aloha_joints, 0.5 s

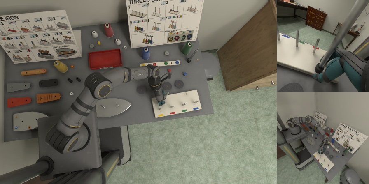R joints 41 69 -28 68 -15 61 153, 201 -485 34, -7 -37 -93, -98 20 0, 39, tips 12 13 104, 18 65 106, 4 65 105. Torso joints 596. Base. Camera 48 -312 1095, 19 -3 -98, -15 -99 0
[0.723, 1.211, -0.488, 1.195, -0.267, 1.064, 2.663, 0.49, 0.012, 0.013, 0.104, 0.018, 0.065, 0.106, 0.004, 0.065, 0.105, 0.596, 0.000, 0.000, 0.000]

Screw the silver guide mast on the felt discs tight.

[0.722, 1.211, -0.488, 1.196, -0.268, 1.063, 2.664, 0.30, 0.012, 0.021, 0.104, 0.018, 0.055, 0.106, 0.004, 0.057, 0.105, 0.596, 0.000, 0.000, 0.000]
